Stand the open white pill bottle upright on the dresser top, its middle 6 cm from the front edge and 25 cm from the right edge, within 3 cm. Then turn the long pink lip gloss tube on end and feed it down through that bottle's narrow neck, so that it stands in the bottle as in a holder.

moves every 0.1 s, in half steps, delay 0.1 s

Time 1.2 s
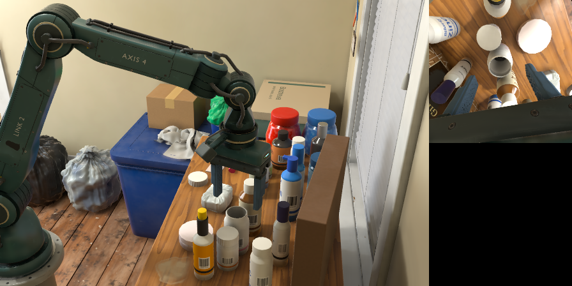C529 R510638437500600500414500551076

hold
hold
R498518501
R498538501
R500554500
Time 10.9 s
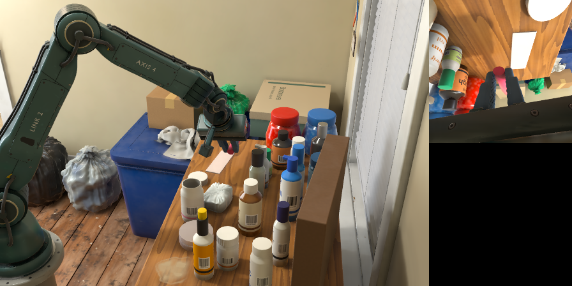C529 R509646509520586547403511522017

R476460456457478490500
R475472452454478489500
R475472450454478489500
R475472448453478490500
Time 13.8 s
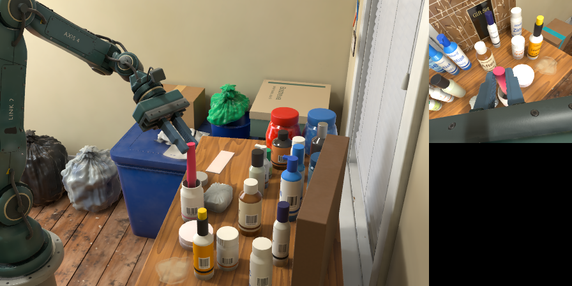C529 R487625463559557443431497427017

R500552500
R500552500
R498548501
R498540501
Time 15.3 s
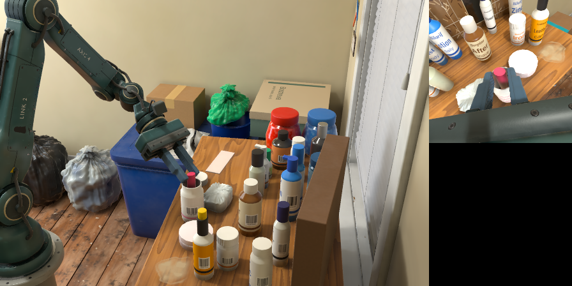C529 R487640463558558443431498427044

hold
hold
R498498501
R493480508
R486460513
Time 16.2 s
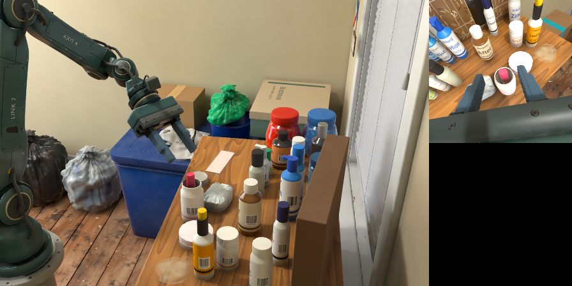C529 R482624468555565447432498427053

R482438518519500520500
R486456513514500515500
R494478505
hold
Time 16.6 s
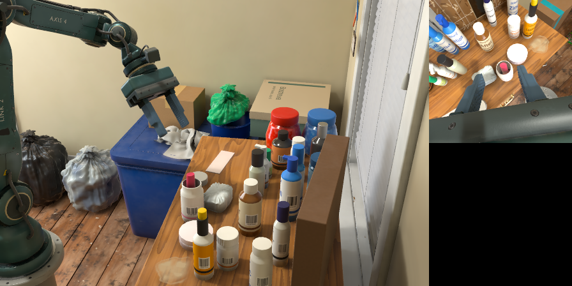C529 R479614471547575454432498427053

R500500500
R500500500500500500500
hold
hold
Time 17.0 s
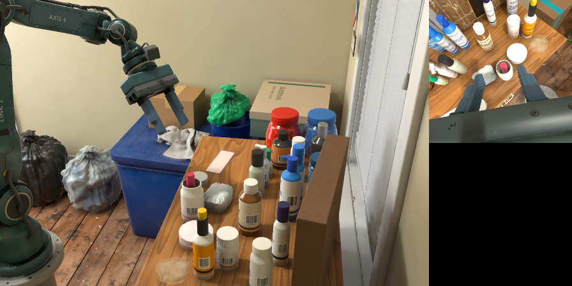C529 R479614471547575454432498427053

hold
hold
hold
hold
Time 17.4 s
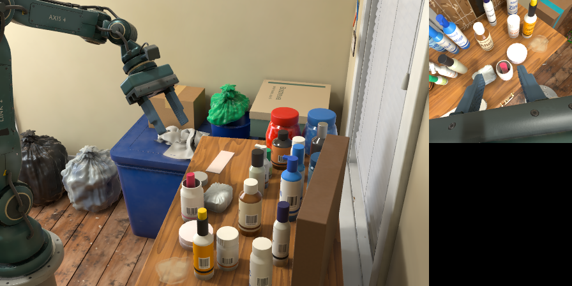C529 R479614471547575454432498427053

done
